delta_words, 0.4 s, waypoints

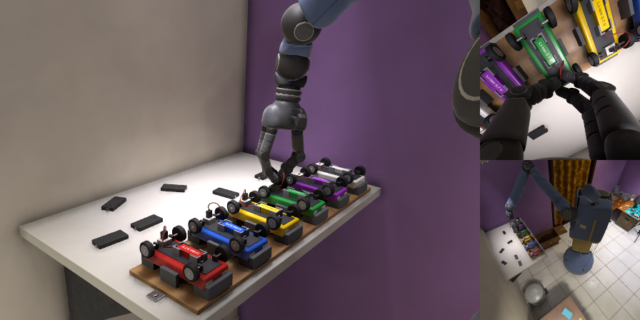R 103 338 948, -8 99 -11, -95 -11 -30, 0, tips 0 -10 176, 15 14 179, -15 2 174. Base. Camera 1231, 1 31 95, 100 -3 0

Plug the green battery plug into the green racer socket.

R down 4 tipaway 0t500528484i500467482m500483491 B500500500
